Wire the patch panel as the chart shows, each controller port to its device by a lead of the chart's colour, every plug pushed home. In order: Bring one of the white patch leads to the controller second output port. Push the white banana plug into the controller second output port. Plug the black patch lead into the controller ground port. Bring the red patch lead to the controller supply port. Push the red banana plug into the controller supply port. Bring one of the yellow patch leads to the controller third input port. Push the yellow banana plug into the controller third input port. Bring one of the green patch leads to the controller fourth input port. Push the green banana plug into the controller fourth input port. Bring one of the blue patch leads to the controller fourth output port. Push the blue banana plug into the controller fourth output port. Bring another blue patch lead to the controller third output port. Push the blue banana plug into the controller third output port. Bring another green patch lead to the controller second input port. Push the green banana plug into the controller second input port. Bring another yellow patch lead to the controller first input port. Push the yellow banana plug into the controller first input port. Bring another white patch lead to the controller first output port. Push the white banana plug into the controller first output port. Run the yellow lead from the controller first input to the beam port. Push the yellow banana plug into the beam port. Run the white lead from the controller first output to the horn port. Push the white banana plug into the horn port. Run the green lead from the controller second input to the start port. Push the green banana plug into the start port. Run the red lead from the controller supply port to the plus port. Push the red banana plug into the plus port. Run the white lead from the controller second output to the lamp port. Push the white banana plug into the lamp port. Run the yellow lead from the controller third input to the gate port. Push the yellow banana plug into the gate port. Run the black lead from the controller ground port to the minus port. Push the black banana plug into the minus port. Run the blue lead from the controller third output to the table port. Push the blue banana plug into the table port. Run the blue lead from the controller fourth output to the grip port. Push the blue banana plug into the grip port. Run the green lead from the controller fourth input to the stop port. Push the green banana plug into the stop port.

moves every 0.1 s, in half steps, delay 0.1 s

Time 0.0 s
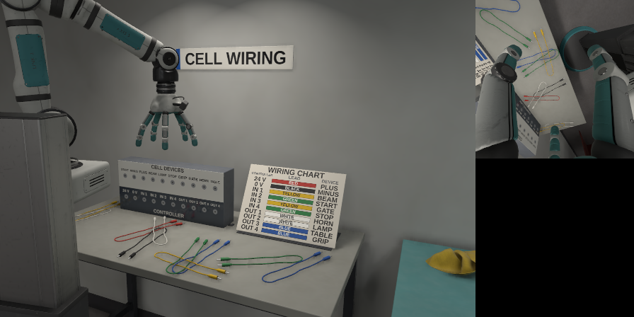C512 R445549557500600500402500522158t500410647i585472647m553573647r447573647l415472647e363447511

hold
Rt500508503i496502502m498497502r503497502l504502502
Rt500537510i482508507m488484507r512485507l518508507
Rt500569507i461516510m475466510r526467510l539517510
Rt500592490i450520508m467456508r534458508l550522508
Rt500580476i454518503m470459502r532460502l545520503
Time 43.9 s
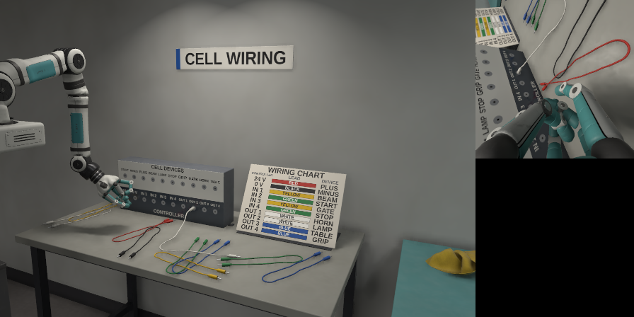C512 R386630643573568497448559562021t500529598i513496647m493489622r491512647l474492609e337485636

R521500454501572502500
R523502453499570502500
R523502453499570502500
R523502453501570502500
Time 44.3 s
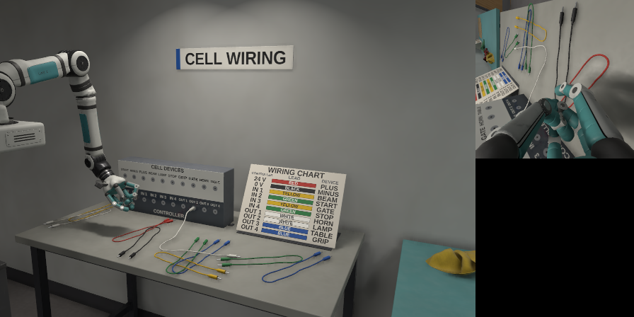C512 R390630632561569461485558580021t500528598i513496647m493489622r491512647l474492609e342487635

R525504451501570502500
R527504450500570500500
R528506448502570499500
R529510443502570501500
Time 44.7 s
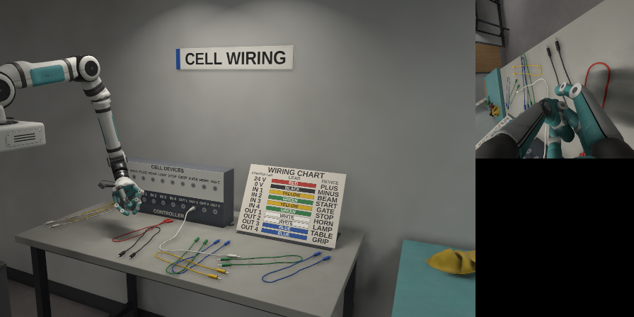C512 R395631621532570436527558577021t500529598i513496647m493489622r491512647l474492609e353492630

R530512441501570502500
R529518439500568500500
R531526436502566499500
R529536437502560499500
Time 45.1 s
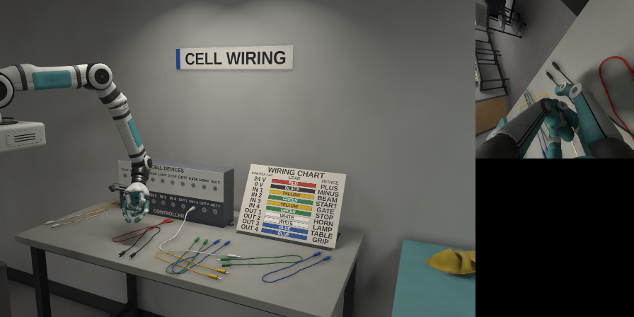C512 R400635608496570429562557553021t500528598i513496647m493489622r491512647l474492609e368499621

R525546444500548500500
R514552464500526500500
R504548484
R499528496
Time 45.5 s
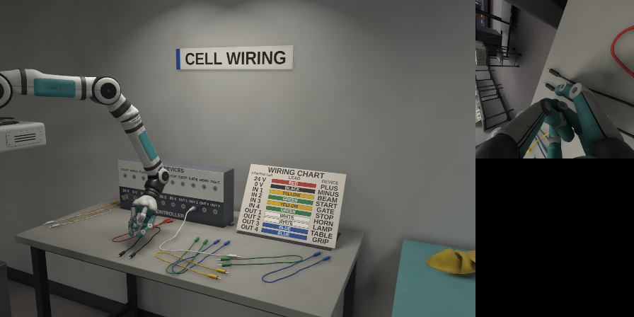C512 R404645598475571434575558533021t500528598i513496647m493489622r491512647l474492609e378512610

hold
hold
hold
hold
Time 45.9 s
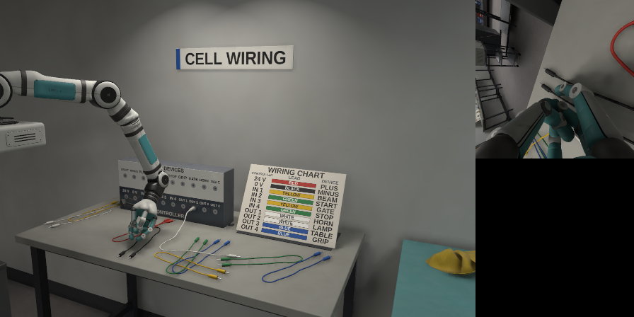C512 R404648598476571434575557534021t500528598i513496647m493489622r491512647l474492609e378515609

hold
R498498499
R496498499
R496498501
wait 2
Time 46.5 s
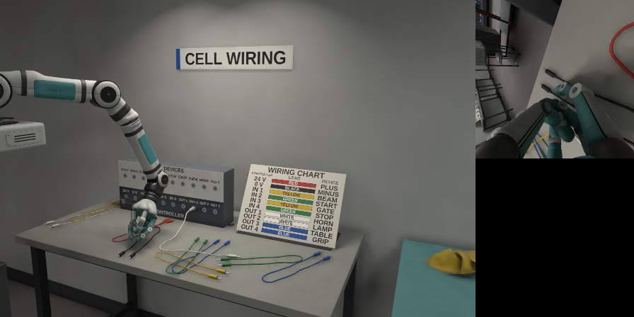C512 R404648599476571434575557534021t500529598i513496647m493489622r491512647l474492609e378515610

hold
R488510489500498500500
R477522478500496500500
R470534471500494500500
R470542470500492500500
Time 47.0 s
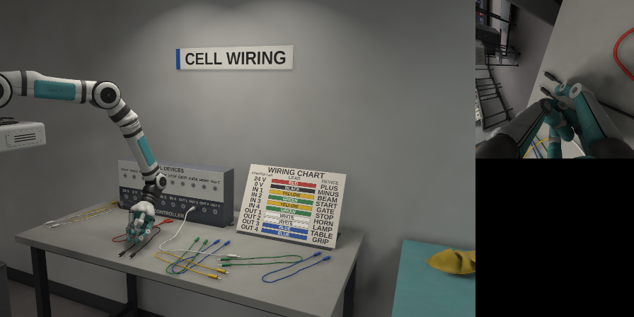C512 R402650596477571433574557535021t500528598i513496647m493489622r491512647l474492609e378516610

R479534479
R493520490
hold
Ri505504501r502505502
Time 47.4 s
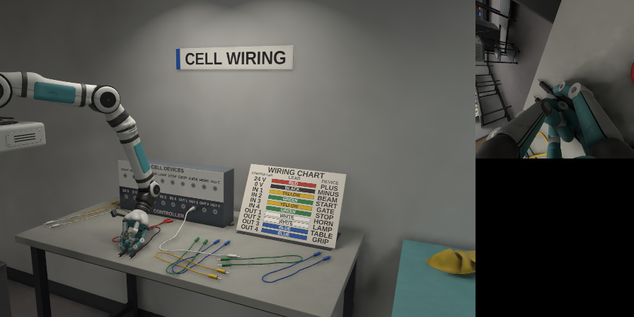C512 R398657592479570432573558537020t500529598i511494646m493489622r491509645l474492609e378520610

Ri508506502r503509503
Ri511507503r505511504
Ri513507504r504512504
Ri514507505r503513504
R498506499502500499500
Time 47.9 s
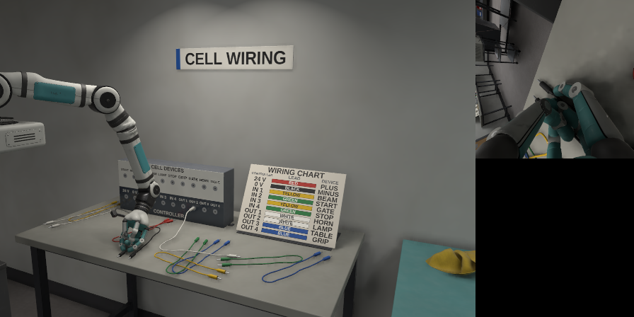C512 R398657592479570432573558537019t500528598i512494646m493489622r492509646l474492609e378520610

hold
hold
Ri492504497r506493496
Ri488505492r508490492
hold
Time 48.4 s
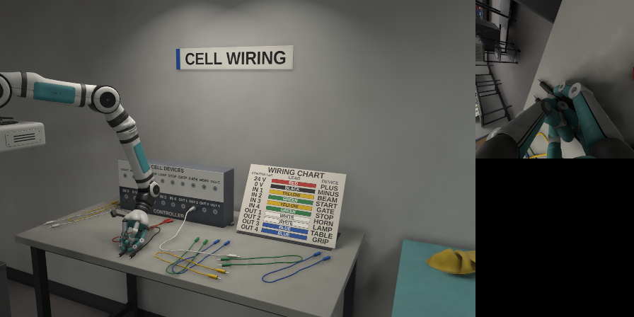C512 R398657592479570432573557537018t500529598i510495645m493489622r493507645l474492609e378520610

Ri495503496r504495496
Ri492505494r507494494
Rr507493494
hold
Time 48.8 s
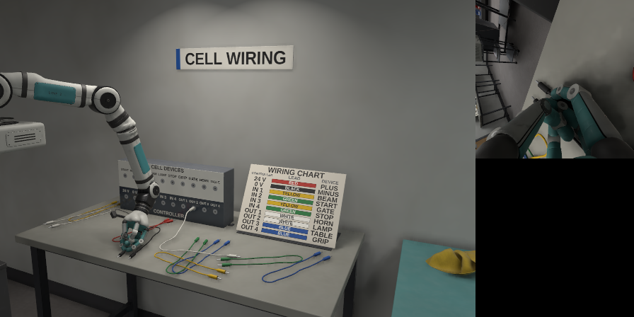C512 R398658592479571432573557538016t500528599i506496643m493489622r495504642l474492609e378520610

hold
hold
R498480499
R501458502
R508434512498486501500
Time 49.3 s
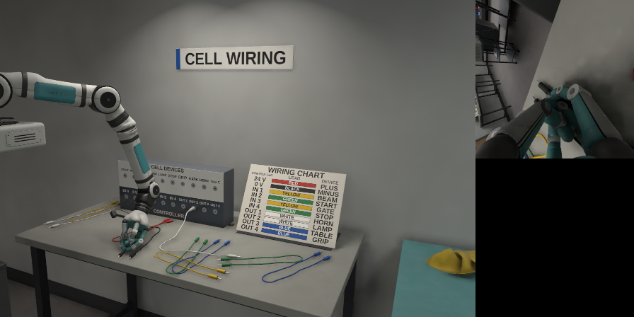C512 R397656592479571432573557538015t500529598i506495643m493489622r495503642l474492609e378518610

R513416523494470502500
R522404539490454501500
R532400549485442500500
R532402551485436498500
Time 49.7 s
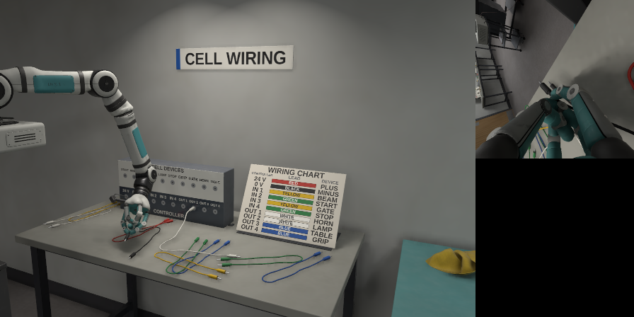C512 R401639597494568427563559550015t500528598i506495643m493489622r495503642l474492609e374504615

R529408548484436496500
R528414544486436496500
R527420540486434494500
R526422538487434491500
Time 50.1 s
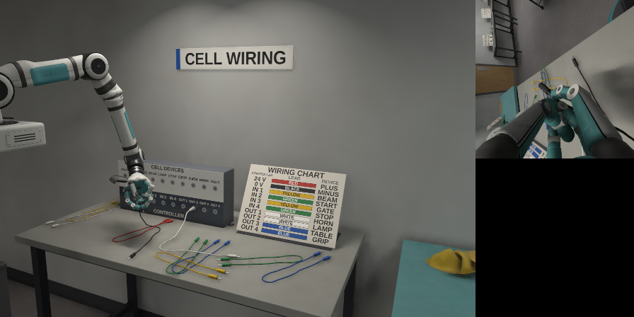C512 R409619608531560426535565568015t500529598i506496642m493489622r495503642l474492609e363488622

R524424537489436491500
R525424534490436488500
R527424534490436488500
R527424534492434488500
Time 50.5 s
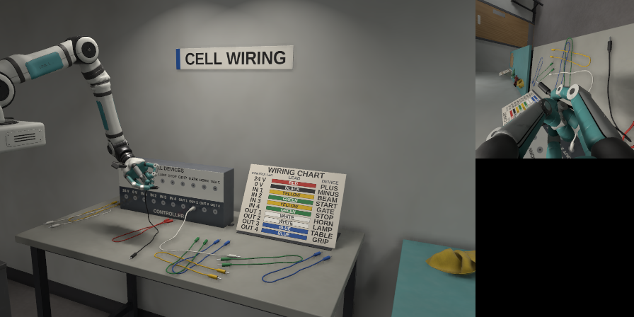C512 R416602617567551446505569572015t500528598i505496642m493489622r495503642l474492609e354474622

R529424533493434485500
R530422530497434484500
R533420532500436485500
R533420534500438485500
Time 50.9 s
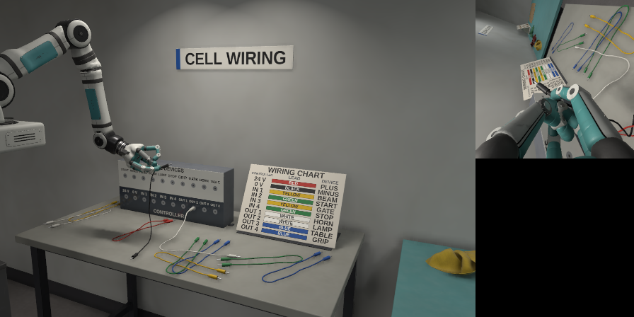C512 R424583627591541489475574563015t500528598i505496642m493489622r495503642l474492609e352457612

R533420534500438485500
R532416530502440487500
R533410525505444488500
R529406520505450490500
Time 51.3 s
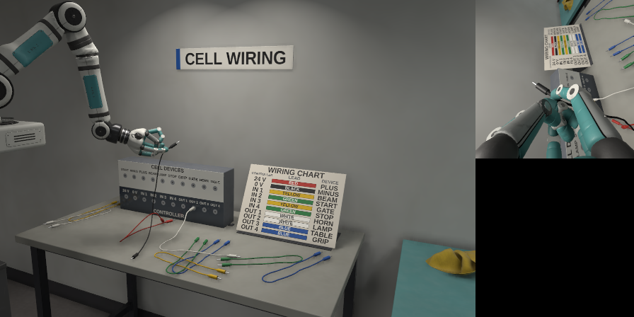C512 R431565636590532530457577547015t500529598i505496642m493489622r495503642l474492609e354446596

R521402513506456492500
R512408505504468493500
R506426498
R504436499
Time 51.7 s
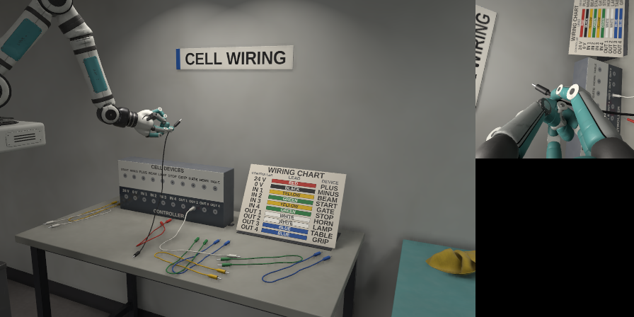C512 R434548639580526553450578537016t500528599i505496642m493489621r495503642l474492609e350437584

R502434499
R499432498
R499432496
R499432498
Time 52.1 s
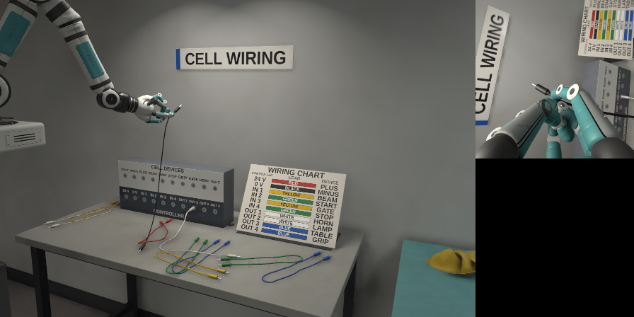C512 R434534639580526554450578537015t500529598i505496642m493489622r495503642l474492609e340430577

R499434498
R499434498
R499432498
R499428498
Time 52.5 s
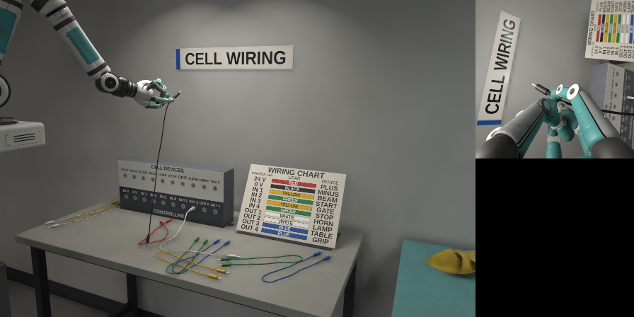C512 R434518639580526554450578537016t500528599i505496642m493489621r495503642l474492609e326424569

R499424498
R499436498
R499466498
hold
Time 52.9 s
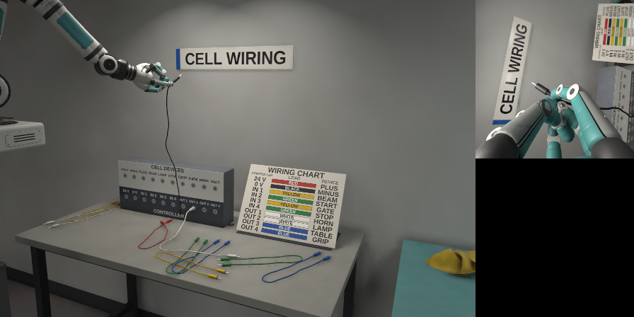C512 R434505639580526554450578537015t500529598i505496642m493489622r495503642l474492609e319423564

hold
R501500498
hold
hold
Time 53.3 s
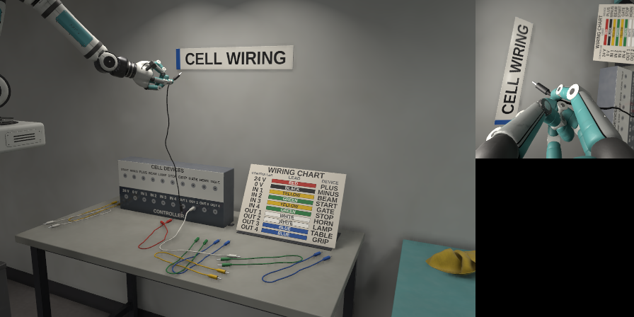C512 R434504639580526554450578537016t500528598i505496642m493489622r495503642l474492609e318422563

R499498498
hold
hold
hold
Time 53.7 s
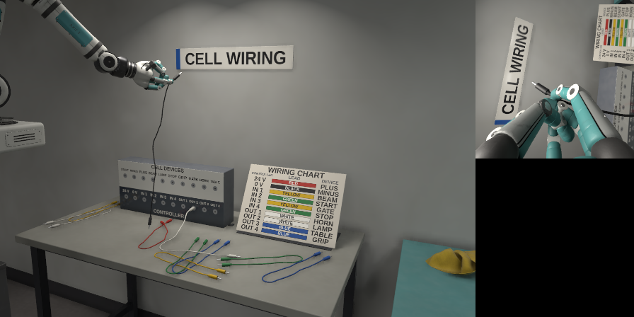C512 R434504639580526554450578537015t500529598i505496642m493489622r495503642l474492609e318422563

hold
hold
hold
hold
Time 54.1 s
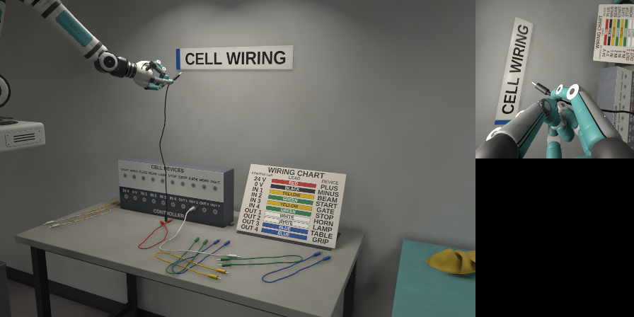C512 R434504639580526554450578537015t500528598i505496642m493489622r495503642l474492609e318422563

hold
hold
hold
hold
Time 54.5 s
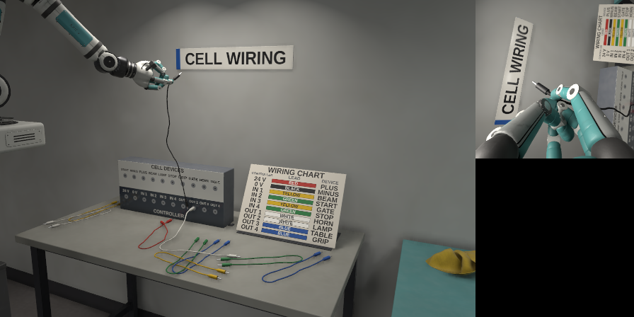C512 R434504639580526554450578537015t500528598i505496642m493489622r495503642l474492609e318422563

hold
hold
hold
hold
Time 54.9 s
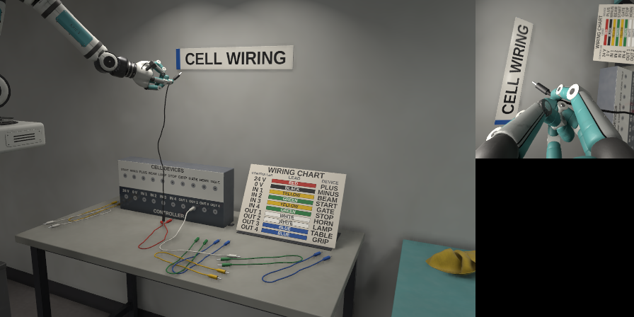C512 R434504639580526554450578537015t500529598i505496642m493489622r495503642l474492609e318422563

hold
hold
hold
hold
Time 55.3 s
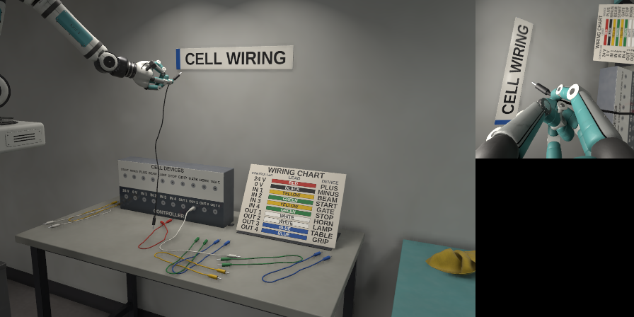C512 R434504639580526554450578537016t500528598i505496642m493489622r495503642l474492609e318422563

hold
hold
hold
hold
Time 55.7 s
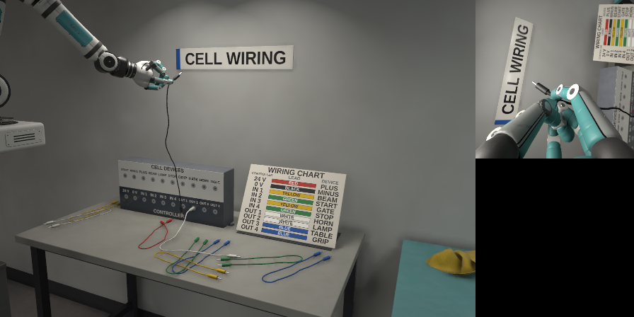C512 R434504639580526554450578537015t500529598i505496642m493489622r495503642l474492609e318422563

hold
hold
hold
hold
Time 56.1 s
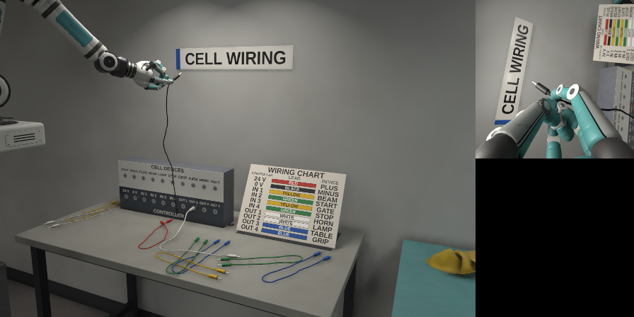C512 R434504639580526554450578537016t500528599i505496642m493489622r495503642l474492609e318422563

hold
hold
hold
hold
